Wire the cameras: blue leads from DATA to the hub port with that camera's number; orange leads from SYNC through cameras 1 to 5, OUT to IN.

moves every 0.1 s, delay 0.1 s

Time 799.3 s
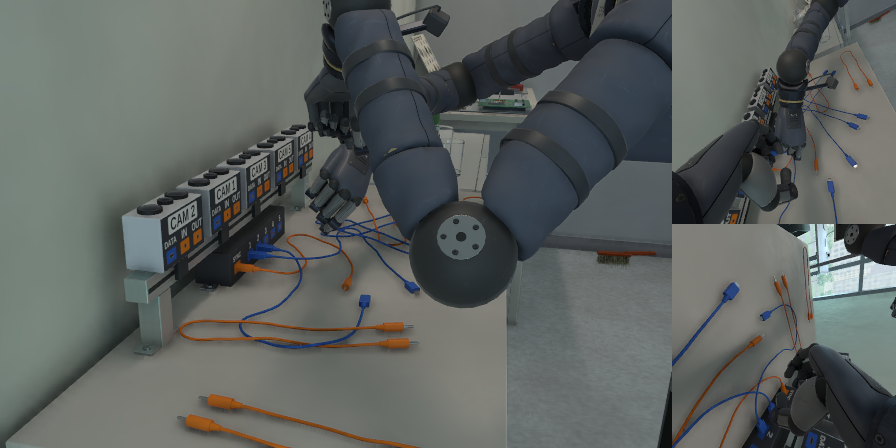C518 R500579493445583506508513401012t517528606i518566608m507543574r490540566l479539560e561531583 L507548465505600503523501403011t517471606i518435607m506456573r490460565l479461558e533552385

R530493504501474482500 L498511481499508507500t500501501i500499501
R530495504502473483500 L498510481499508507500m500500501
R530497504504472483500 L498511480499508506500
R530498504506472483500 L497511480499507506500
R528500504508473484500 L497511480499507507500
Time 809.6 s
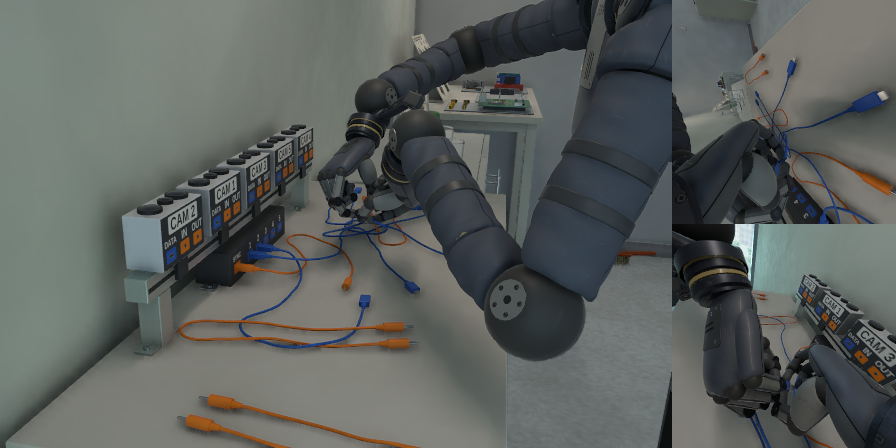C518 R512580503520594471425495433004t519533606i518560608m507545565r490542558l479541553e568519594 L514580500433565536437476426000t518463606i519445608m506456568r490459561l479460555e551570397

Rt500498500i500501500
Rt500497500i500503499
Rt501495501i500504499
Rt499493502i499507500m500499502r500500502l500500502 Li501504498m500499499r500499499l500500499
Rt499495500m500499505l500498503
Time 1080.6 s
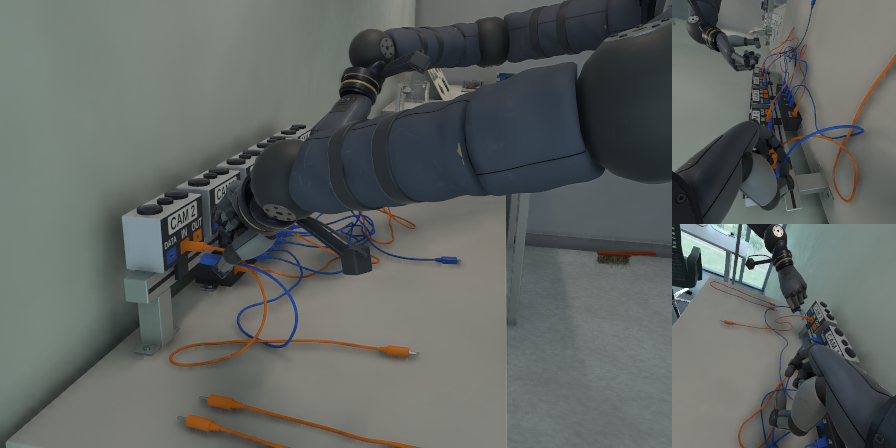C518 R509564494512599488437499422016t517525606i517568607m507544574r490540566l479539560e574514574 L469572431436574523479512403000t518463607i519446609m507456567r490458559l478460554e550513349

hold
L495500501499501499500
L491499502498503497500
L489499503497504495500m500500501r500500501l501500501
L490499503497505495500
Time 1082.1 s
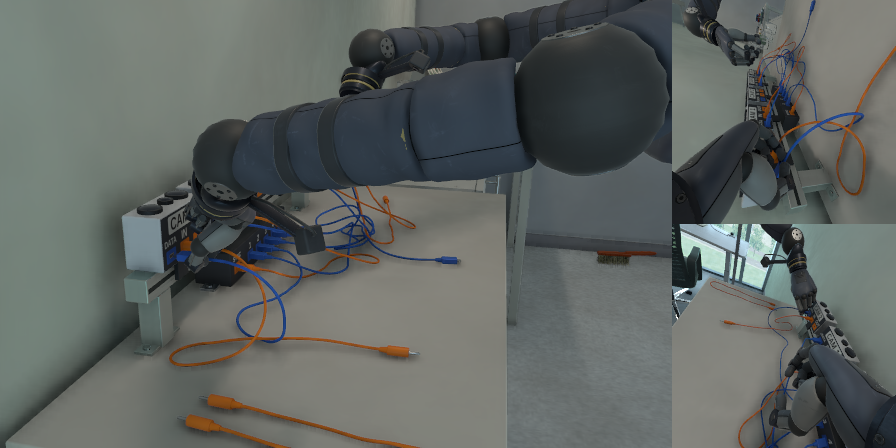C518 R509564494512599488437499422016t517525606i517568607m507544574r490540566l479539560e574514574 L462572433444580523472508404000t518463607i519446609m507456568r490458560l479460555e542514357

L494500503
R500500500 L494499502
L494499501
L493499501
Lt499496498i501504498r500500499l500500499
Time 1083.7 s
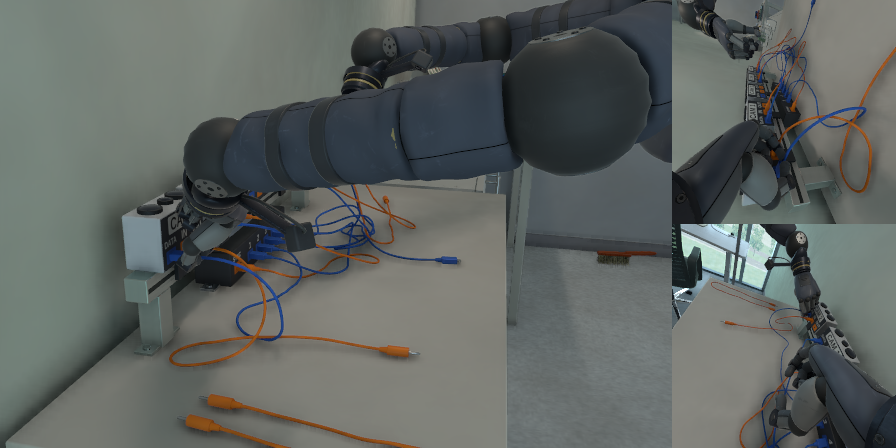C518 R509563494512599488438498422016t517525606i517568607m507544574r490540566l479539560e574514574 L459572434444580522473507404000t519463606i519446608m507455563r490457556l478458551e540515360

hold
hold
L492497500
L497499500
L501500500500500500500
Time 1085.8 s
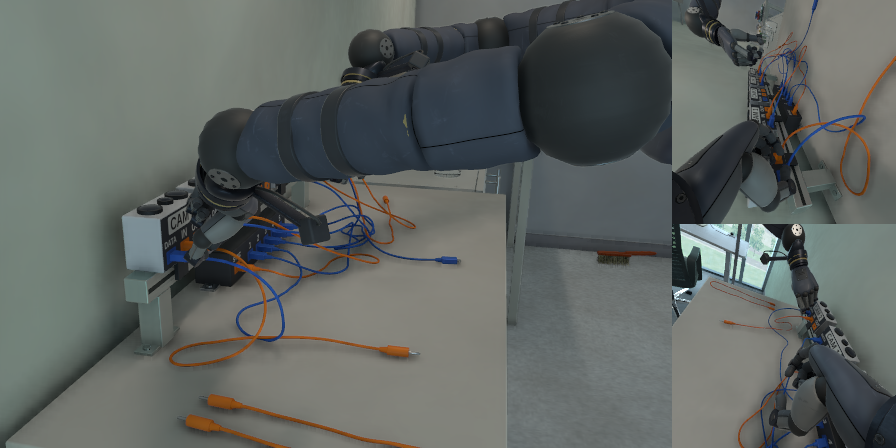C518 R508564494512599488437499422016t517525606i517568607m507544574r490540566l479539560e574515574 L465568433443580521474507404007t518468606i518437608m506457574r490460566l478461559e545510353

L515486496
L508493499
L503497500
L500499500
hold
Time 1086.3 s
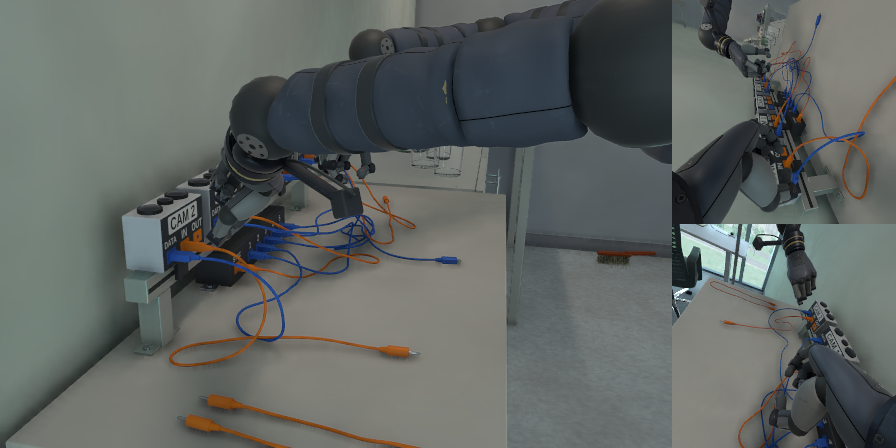C518 R508564494512599488437499422016t517525606i517568607m507544574r490540566l479539560e574515574 L470562431443580521474507404012t518472606i518434608m506457574r490460566l478461559e548508350

hold
R500497500e500495500 L500497500e499496501
R500491500e500489500 L500491500e499489501
R500483500e500482500 L500484500e499482501
R501477500e500477500 L501477500e499477500
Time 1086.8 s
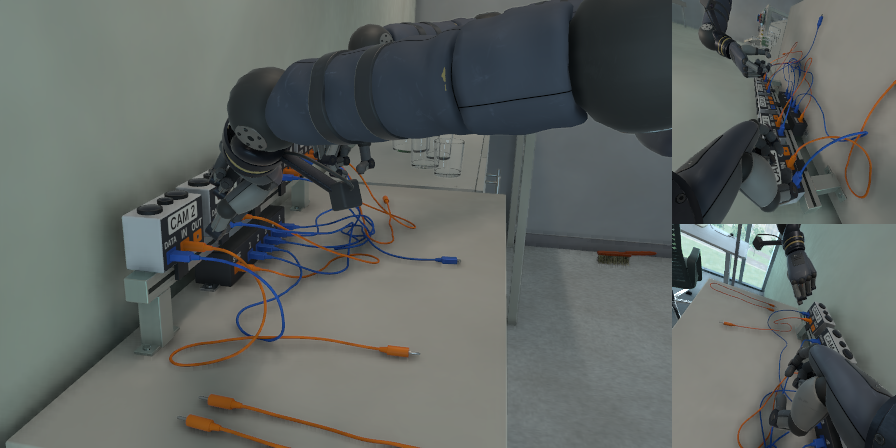C518 R508560494512599488437499422016t517525606i517568607m507544574r490540566l479539560e574510574 L470559431444580522474507404012t518472606i518434608m506457574r490460566l478461559e548504350

R501472500e500474501 L501472500e500475500
R501472500e500475501 L501471500e500476500
R500475500e500477500 L500475500e500478500
R500478500e500478500 L500478500e499478501
R500479500e500478500 L500479500e499478501
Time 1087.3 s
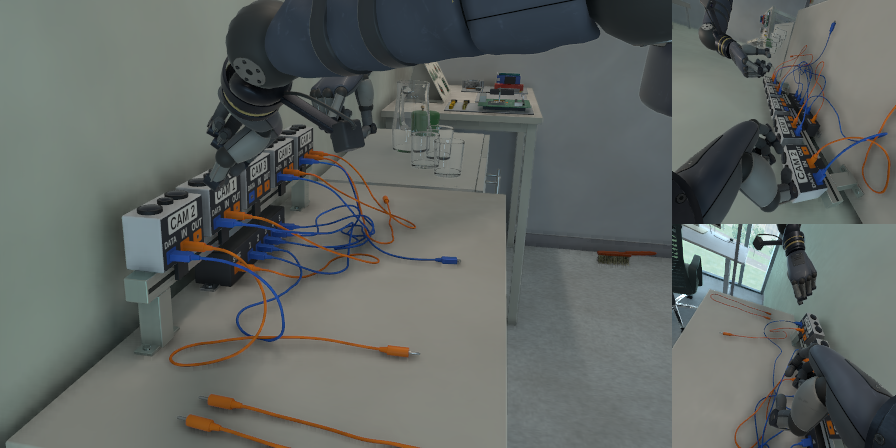C518 R509546494512599488437499422016t517525606i517568607m507544574r490540566l479539560e574497574 L470545431444580521474507404012t518472606i518434608m506457574r490460566l478461559e548491350

R500483500e500480500 L500482500e499479501
R500490500e500487499 L500490500e499486501
Re501496500
hold
hold
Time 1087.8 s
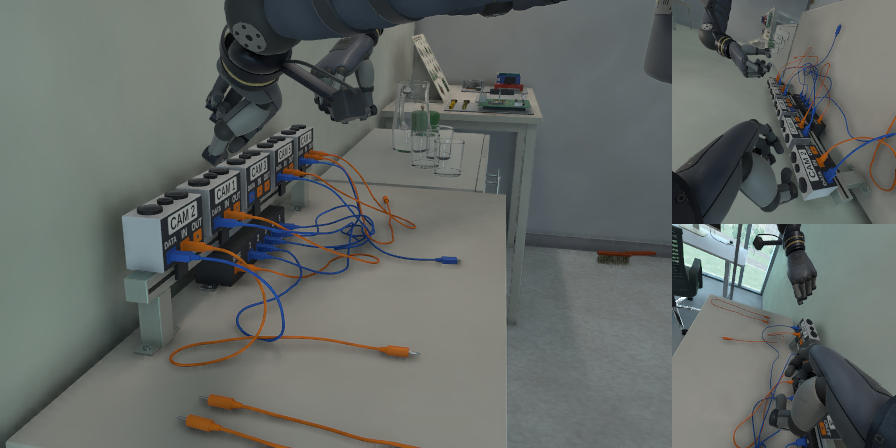C518 R509541494512599488437499422016t517525606i517568607m507544574r490540566l479539560e574492574 L470540431444580521474507404012t518472606i518434608m506457574r490460566l478461559e548485350

L500499500
hold
Re501507499
Re503519497
Re505530494
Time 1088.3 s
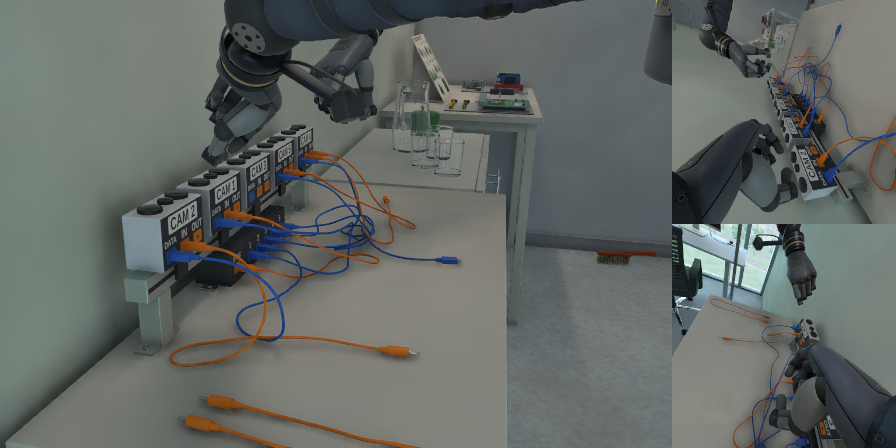C518 R509541494512599488437499422016t517525606i517568607m507544574r490540566l479539560e575495573 L470540431443580522474507404012t518472606i518434608m506457574r490460566l478461559e548485350

Re505533491
Re504532488
Re504531486
Re504531484
Re504530481
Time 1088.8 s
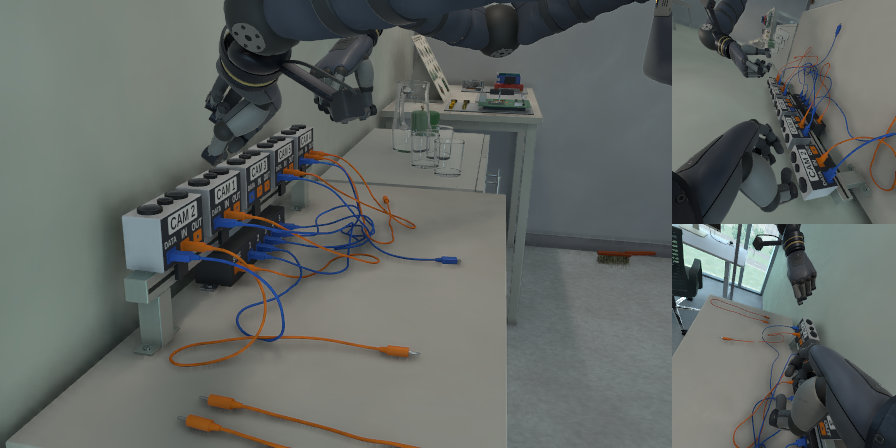C518 R509541494512599488437498422016t517525606i517568607m507544574r490540566l479539560e577512567 L470540431443580522474507404012t518472606i518434608m506457574r490460566l478461559e548485350

Re504529479
Re503527477
R500500500500499500500e503526474
R501500500500502500500t500501500e504523477 L502500500500501500500
R504501501499510499500t500503499i501497499r500501499l500500499e509517489 L507501500500502500500
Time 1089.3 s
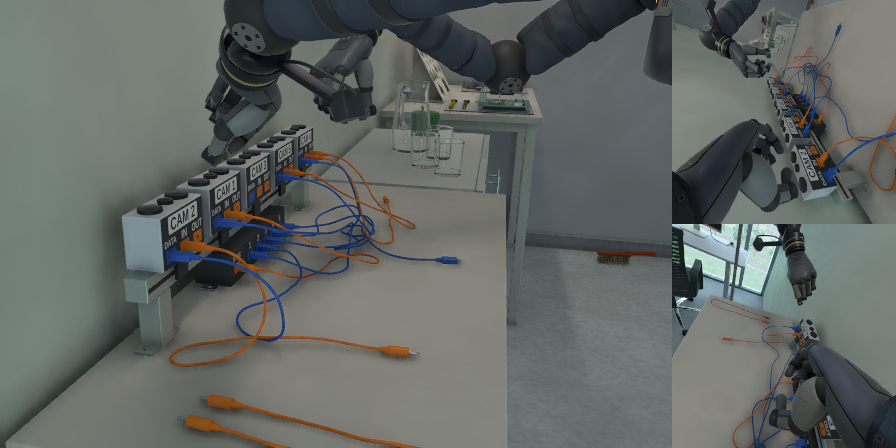C518 R509541494512598488437498423016t517525606i517568607m507544574r490540566l479539560e579527555 L470540431444580522473507404012t518472606i518434608m506457574r490460566l478461559e548485350

R508502502498519499500t500501500i500499500r500501500l501500500 L514502501500503500500
R514503504497528498500t500503499i500497499l500500499 L520504503500505501500
R520505505497533498500t500499501i500500501r500500501l500500501 L524506505499506501500
R522507506496535498500t500502500i500498500r500500499l500500499 L524507506499507501500
R523509506496536499500t500499500i500500501r500499500l500500501 L522508507500507501500
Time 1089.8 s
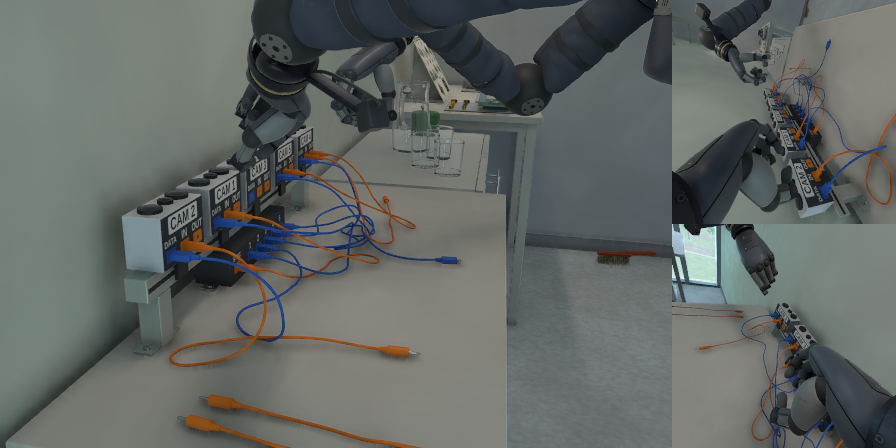C518 R516543496506597477407497463013t518527606i518566607m507544574r490540566l479539559e592537556 L481543433445579526464506407012t518472606i518434608m506457574r490460566l478461559e552485347

R523511506496535499500t500503499i500497499m500500499r500500499l500500499 L522510508500507501500
R523511505495535500500t500501500i500500501m500500501r500500501l500500501 L522510508500507502500
R524513505496535500500t500500501 L522510508500507502500
R524514505496535501500i500501500 L522509509500507501500
R524516505496534501500 L522510509499507501500
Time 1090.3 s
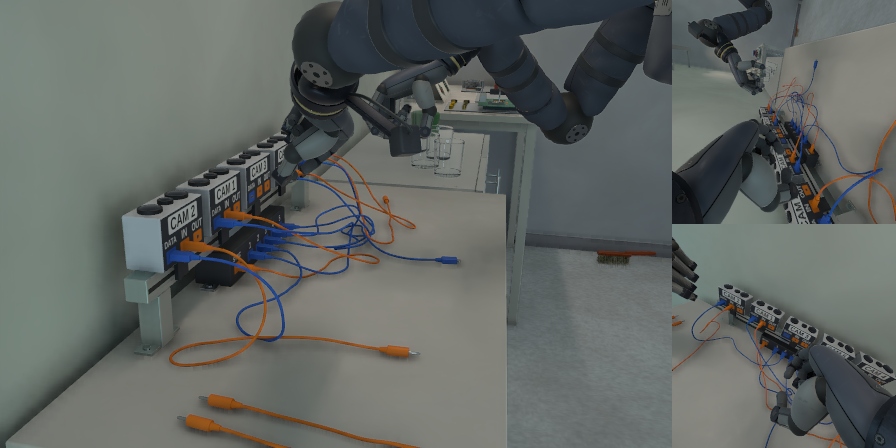C518 R528550499488595470404497528011t517528606i518565608m507544574r490540566l479539560e611549550 L492548438446578533452505412012t518472606i518434608m506457574r490460566l478461559e554487345

R523518505497534502500 L521510509499507501500
R523520504497534502500 L521510510500506501500
R523521503498533502500 L521510510500507501500e499502501
R522524503498533502500 L521510510500507501500e498502502
R521527503499533503500 L520510510500507501500e498503502
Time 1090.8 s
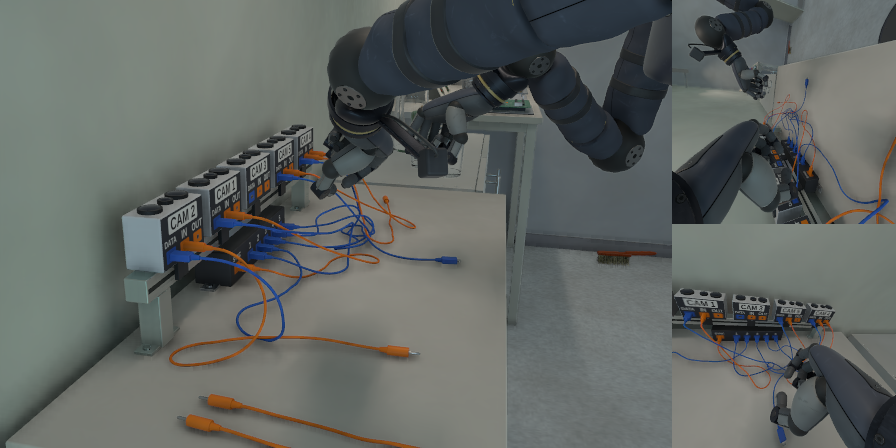C518 R539560502467592478438497579012t517528606i518565607m507544575r490540566l478539560e628557534 L504553443449577539442503419012t518472606i518434608m506457574r490460566l478461559e554489346

R520530503499532503500 L520510510500507501500e498503502
R518533503499530503500 L520510510500507501500
R517536503500529503500 L520510510500508501500
R515540503500527503500e514500476 L520511510500508501500
R511543502500523503500e508499481 L518510510500508502500
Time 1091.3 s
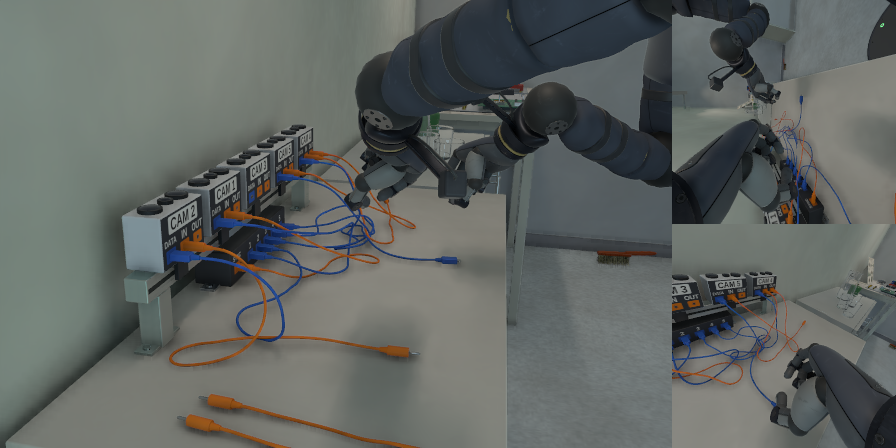C518 R549578505455589499489496599012t517528606i518565607m507544575r490540566l478539560e640558519 L514559449453576546431501428012t518472606i518434608m506457574r490460566l478461559e553491347

R507541501501518502500e504499484 L516508508500507502500
R504532501500512501500 L511505506501506501500
R501521500500506501500 L506503504501504500500
R500510500 L502501502500502500500
hold
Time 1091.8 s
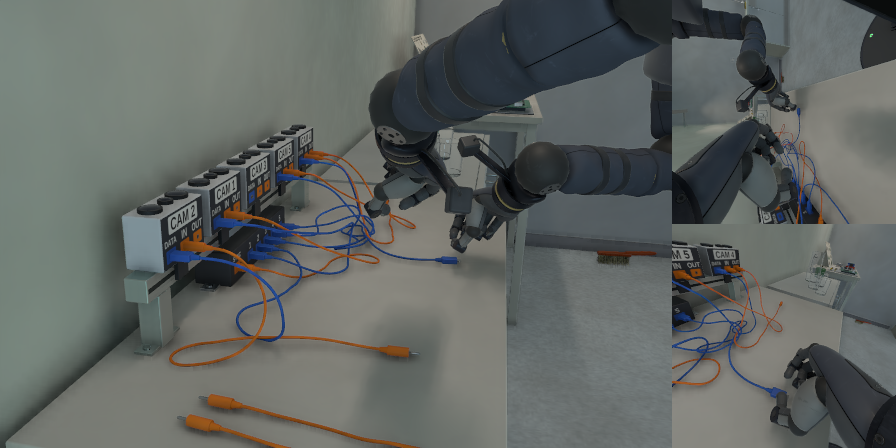C518 R550593505453588509509495599012t517528606i518565607m507544575r490540566l478539560e641558514 L520561452456574551425500434012t518472606i518434608m506457574r490460566l478461559e552493348

L500500500
hold
R500501500
R500506500500501500500
R500512501
R500516501
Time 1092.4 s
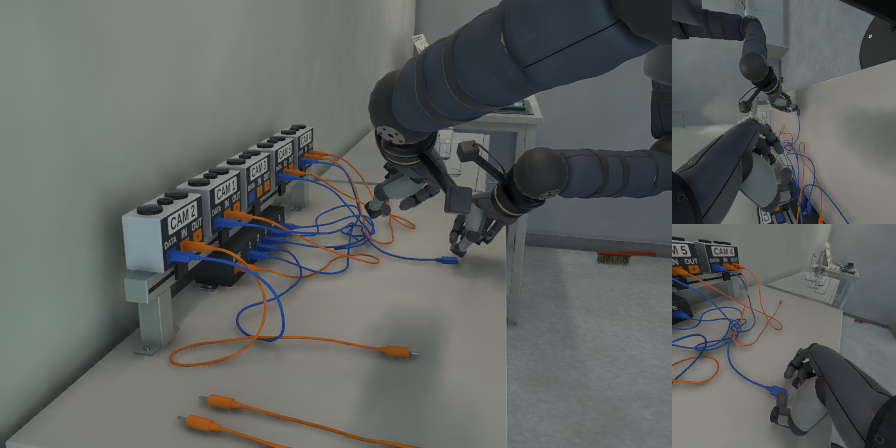C518 R550595506454588509510495599012t517528606i518565607m507544575r490540566l478539560e641558514 L520561452456574550425500434012t518472606i518434608m506457574r490460566l478461559e552493348

R501517500
R501514500
R500509500
R500504500
hold
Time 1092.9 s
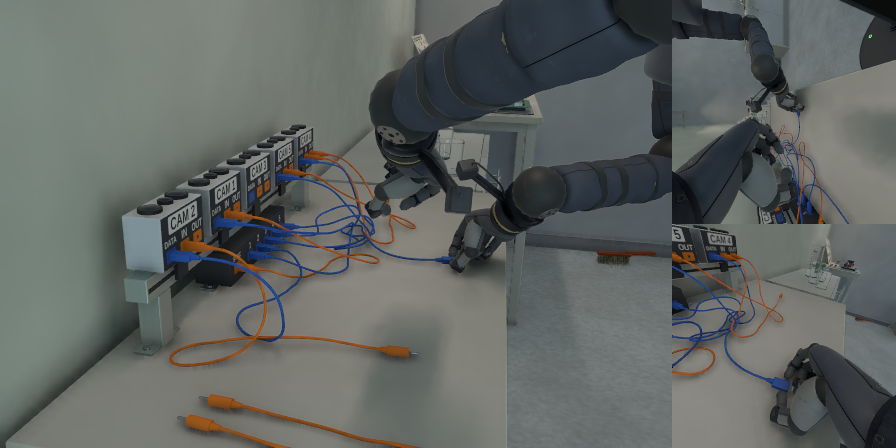C518 R551601506453588509510495599011t518529605i518565607m507544575r490540566l478539560e641558513 L520561452456574551425500434012t518472606i518434608m506457574r490460566l478461559e552493348

Rt499501501i500498500
Rt499504501i500495500
hold
Ri501495500
Rt499502501i501495500
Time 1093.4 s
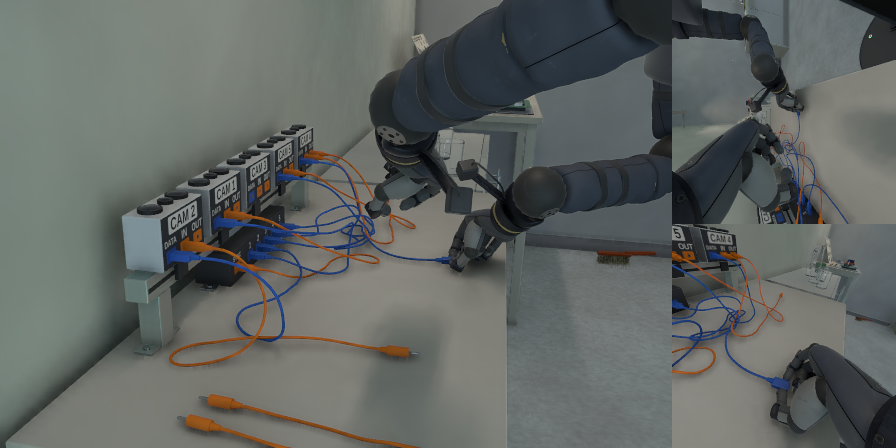C518 R550601505453588509509495599005t519532605i518561608m507544574r490540566l478539560e641558513 L520561452456574551425500434012t518472606i518434608m506457574r490460566l478461559e552493348

Rt499499501i500499500
Rt499500500i500498499m500500499r500500499l500500499
Rt499503498i500496497m500500497r500500497l501500497
Rt499505498i501495497
Rm500500497r500500497l501501497
Rt499505498i501493497m500500497r500500497l501500497
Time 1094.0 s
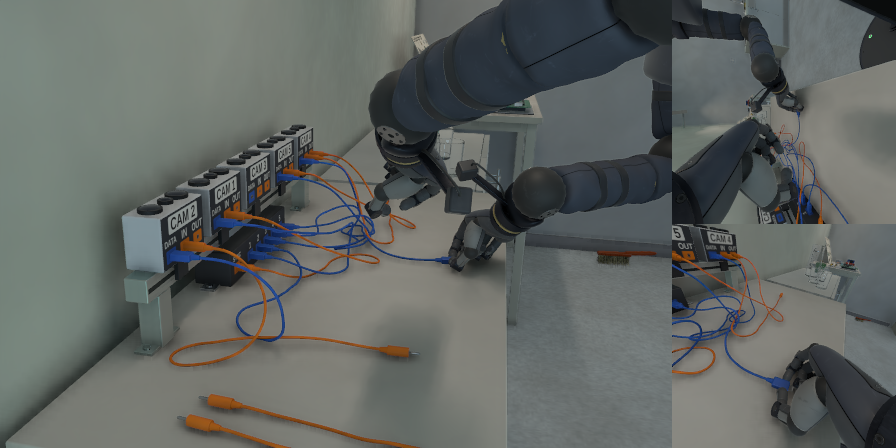C518 R550601505453588509510495599003t519533605i518560607m507544571r490540563l479539557e641558513 L520561452456574551425500434012t518472606i518434608m506457574r490460566l478461559e552493348

Rm500500497r500500497l500500498
Rm500500497r500500497l500500498
hold
R500494502500496499500t499505498m500500497r500501497l500501498 L501501505
R499485502500491499500e504500515 L503501511
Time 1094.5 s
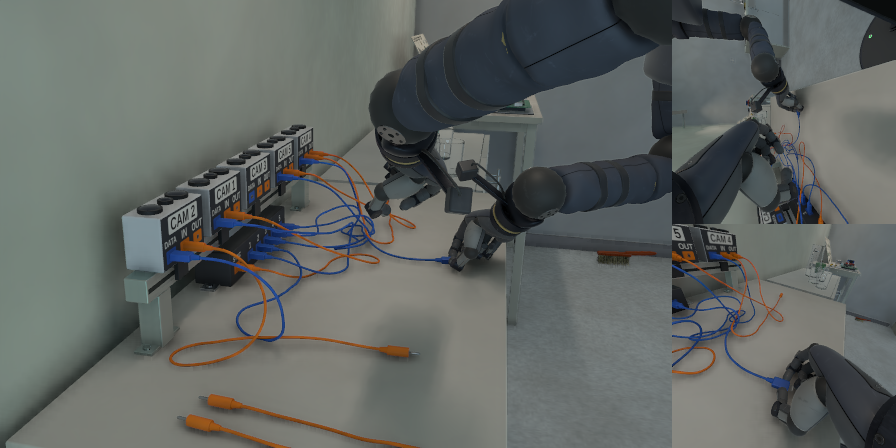C518 R551600506454588508508495600003t519534605i518560608m507544567r491540559l479540553e642558514 L520562453456574550425500434012t518472606i518434608m506457574r490460566l478461559e551493349

R496475504500484500500t499503499i501494498m500500497l500501498e507500527 L506502520
R494471506500476501500t500501499i501496498m500501498r499501499e508498537 L508503526
R492472507500471501500r499502500l500501500e508496546 L509504529
R491475508500468500500t500501499m500500501e504492552 L509503529
R489480508500467500500r500500501e501488556 L509503529
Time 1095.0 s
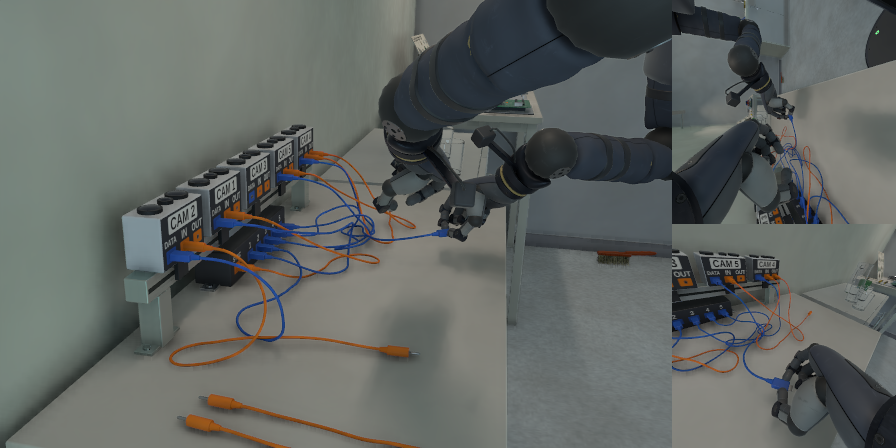C518 R547586508455588487464495593004t519533606i518559608m507545564r490542557l478541552e645556535 L524563466456574550425500434012t518472606i518434608m506457574r490460566l478461559e543496357

R489483508500467500500t500502499e497483559 L508504528
R488486509499467500500t500503499i501495498e493478561 L508504528
R487488509499466500500t500504498i501494497m500500499r500501499l500500499e489472561 L509504529
R487490509499466501500m500501498r500501498e485467560 L509504529
R487491509500465500500t500505497i501493496 L509503528
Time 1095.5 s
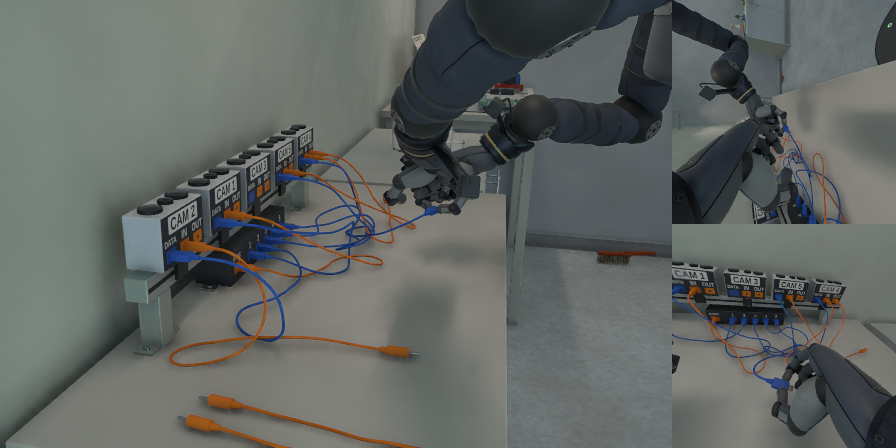C518 R541579511471588463416495555004t519533606i518559608m507545564r490543557l478541552e640544566 L528565481456574550425500434012t518472606i518434608m506457574r490460566l478461559e534496370

R487493509500465500500t500506497 L509503528
R487494509499466500500 L509504528
R488495509499468500500 L508504526
R489496508499470500500 L507503524
R489498507499473500500 L507502522
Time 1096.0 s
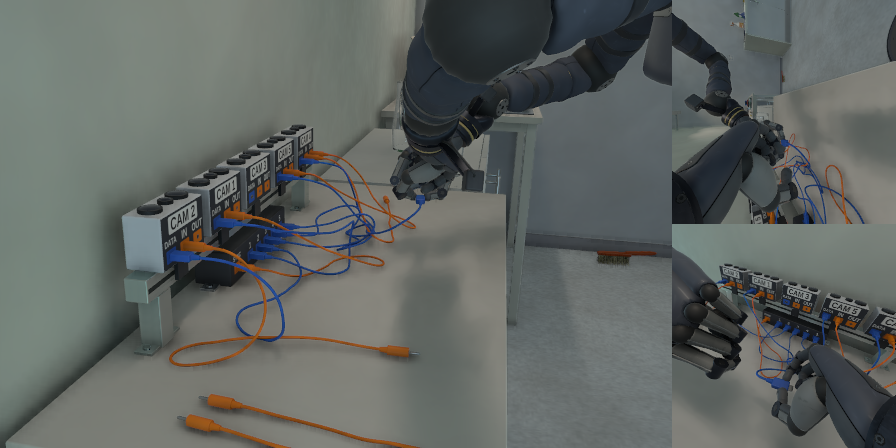C518 R536576514497588453400495497004t519533606i518559608m507545563r490543556l478541551e625522587 L532567496456575550425500434012t518472606i518434608m506457574r490460566l478461559e530504382

R489499507500475500500 L507503520
R490500507500476500500 L506502519
R491501506500475500500 L506502520
R491502505500472500500t500503499i501495498m500500499 L507503523
R492503502499472500500i501496498 L508503522
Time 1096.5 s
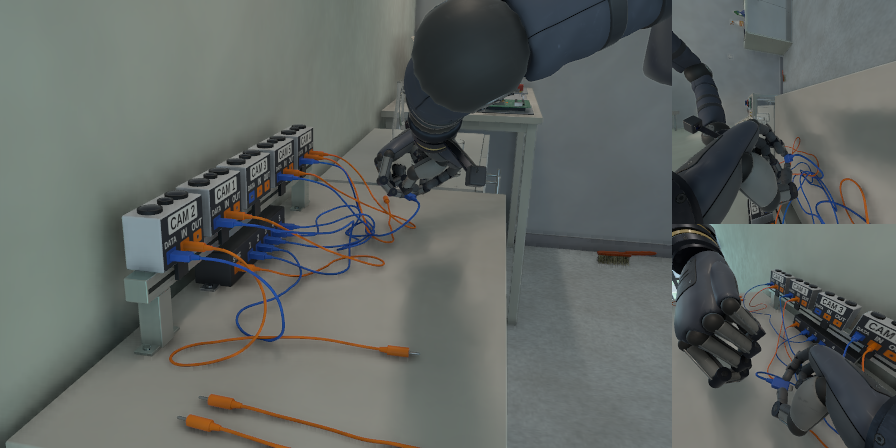C518 R532577518519588457412495452004t519533606i518559608m507545563r490543556l478541551e610513589 L536569507456575550425500434012t518472606i518434608m506457574r490460566l478461559e530510393

R495503500499478500500t500502499m500499501 L505502517
R498502500499487500500r500500501 L503501510
R500501500500494500500
Ri500497498m500500501l501500501
Rm500500501r500500501
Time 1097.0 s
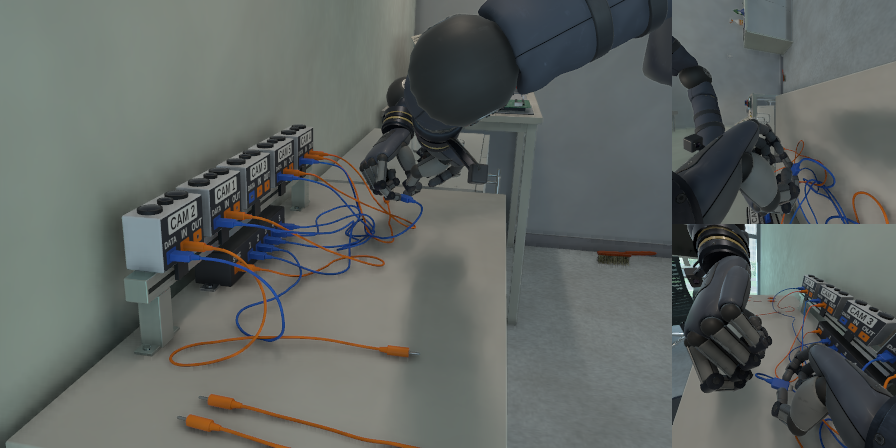C518 R531578519528588462426495433004t519533606i518559608m507544564r490543557l478541552e604516585 L537569512456575550425500434012t518472606i518434608m506457574r490460566l478461559e530513397

Rm500500502
Rl500499501 L500501500
L499503501500500501500
L498506502500500502500
L497510504500500503500
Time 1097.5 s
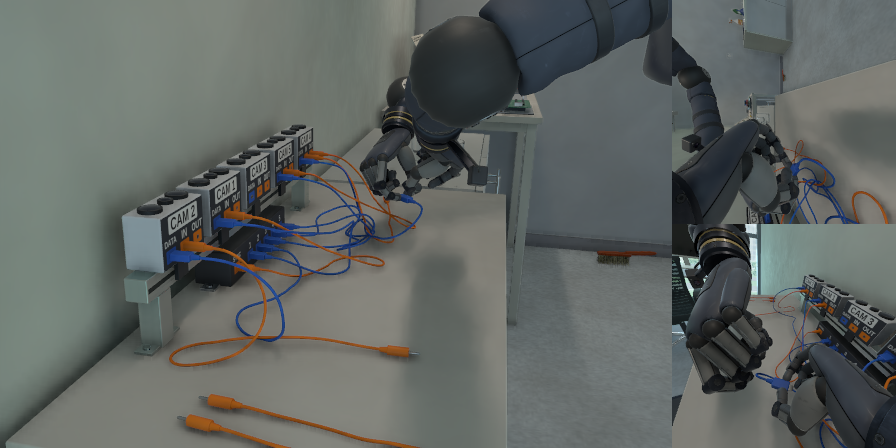C518 R531578519528588462425495434004t519533606i518560608m507544566r490543558l478540553e604516585 L537571513455574550425499434012t518472606i518434608m506457574r490460566l478461559e530514398

L497513505500500503500
L496513505500500503500
L496512505500500503500t500498500i500503500
L497509504t500497499i500502499m500500499
L499507502500500502500t500498500i500502500m500499500
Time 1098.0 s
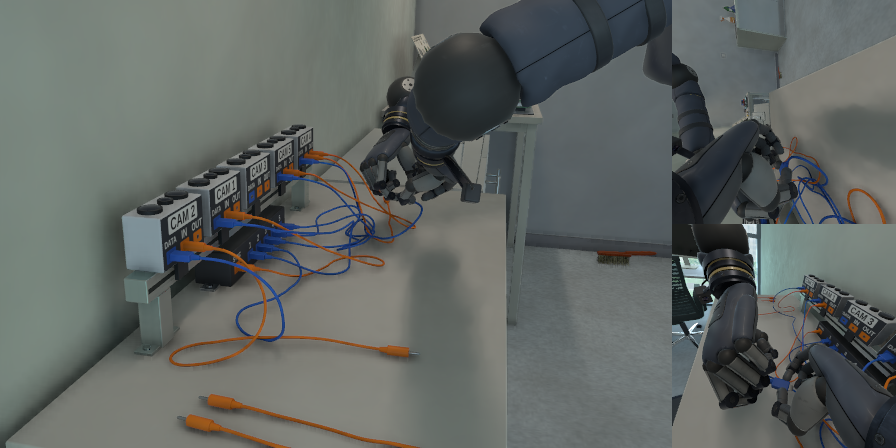C518 R531578519528588462425495434004t519533606i518560608m507544566r490543558l478540553e604516585 L535577515452572550425495434009t518470606i518435607m506457574r490460566l478461559e532517401

Lt500498499i500502499m500500499
L500501500t500500501i500501500m500500501
Lt500499499i500502499m500501500r500500499
Lt500502500i500499500m500500501r499500500
Lt500501500i500500501r500500501
L499500500501501500500r500500501
L498500500
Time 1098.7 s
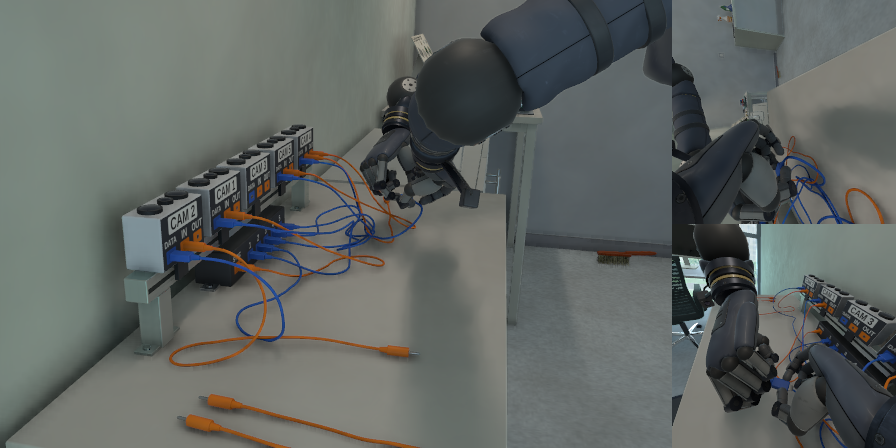C518 R531578519528588462425495434004t519533606i518560608m507544566r490543558l478540553e604516585 L534578516451571551425495434009t518470606i518436608m506457574r490460566l478461559e532518401

hold
L499500500
hold
hold
hold
